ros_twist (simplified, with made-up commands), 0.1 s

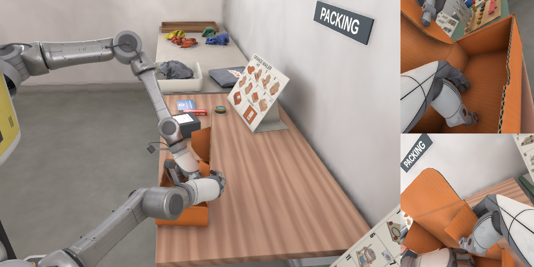R 720 -72 169, 4 92 -38, 100 -7 -5, 25, tips 15 30 134, 24 71 136, 7 72 135, -11 72 131. L 674 35 21, 6 2 -100, -59 81 -2, 56, tips 13 -14 134, 24 -87 136, 7 -87 135, -11 -88 131. Base. Camera 635 -819 756, 8 86 -51, 100 -8 1

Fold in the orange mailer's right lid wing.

right_twist: {linear: {x: -0.014, y: -0.027, z: 0.001}, angular: {x: -0.04, y: 0.02, z: 0.15}}
right_gripper: {position: 0.034}
right_thumb: {thumb_x: -0.002, thumb_y: -0.019, thumb_z: 0.000}
right_index: {index_x: 0.004, index_y: 0.009, index_z: -0.001}
right_middle: {middle_x: -0.010, middle_y: 0.016, middle_z: 0.001}
right_ring: {ring_x: 0.000, ring_y: 0.015, ring_z: -0.001}
left_twist: {linear: {x: 0.000, y: 0.000, z: 0.000}, angular: {x: 0.00, y: 0.00, z: 0.00}}
left_gripper: {position: 0.056}
left_thumb: {thumb_x: 0.000, thumb_y: 0.000, thumb_z: 0.000}
left_index: {index_x: 0.000, index_y: 0.000, index_z: 0.000}
left_middle: {middle_x: 0.000, middle_y: 0.000, middle_z: 0.000}
left_ring: {ring_x: 0.000, ring_y: 0.000, ring_z: 0.000}
cmd_vel: {linear: {x: 0.000, y: 0.000}, angular: {z: 0.00}}
